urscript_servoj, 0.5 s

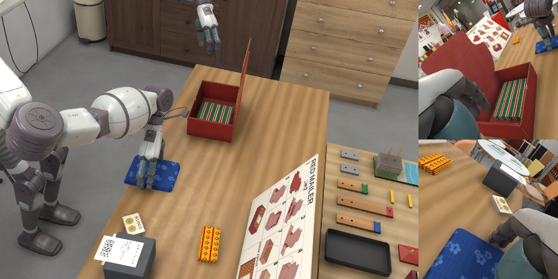R joints 80 29 -94 94 51 -111 158, 634 -140 21, 1 -2 -100, 2 -100 2, 119, tips 22 -16 150, 30 130 153, 6 133 153. L joints 41 70 -28 96 105 -55 -48, 657 443 199, 11 -14 -98, -61 78 -18, 84, tips 22 -5 153, 30 -110 155, 6 -110 154. Torso joints 525. Base. Camera 986 -1057 1050, -14 74 -66, 97 25 8
servoj([1.3941, 0.4981, -1.6335, 1.6478, 0.8824, -1.9446, 2.7512]) # right
rq_move(0) # right
set_thumb([0.022, -0.016, 0.150]) # right
set_index([0.030, 0.130, 0.153]) # right
set_middle([0.006, 0.133, 0.153]) # right
servoj([0.7163, 1.2153, -0.4809, 1.6691, 1.8241, -0.9560, -0.8387]) # left
rq_move(74) # left
set_thumb([0.022, -0.005, 0.153]) # left
set_index([0.030, -0.110, 0.155]) # left
set_middle([0.006, -0.110, 0.154]) # left
set_torso([0.525])
set_base([0.000, 0.000, 0.0000])

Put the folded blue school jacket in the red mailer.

servoj([1.3809, 0.5026, -1.6278, 1.6787, 0.8946, -1.9730, 2.7958]) # right
rq_move(16) # right
set_thumb([0.021, -0.014, 0.150]) # right
set_index([0.030, 0.129, 0.153]) # right
set_middle([0.006, 0.132, 0.153]) # right
servoj([0.7182, 1.2168, -0.4797, 1.6708, 1.8238, -0.9564, -0.8372]) # left
set_thumb([0.022, -0.006, 0.153]) # left
set_index([0.030, -0.109, 0.155]) # left
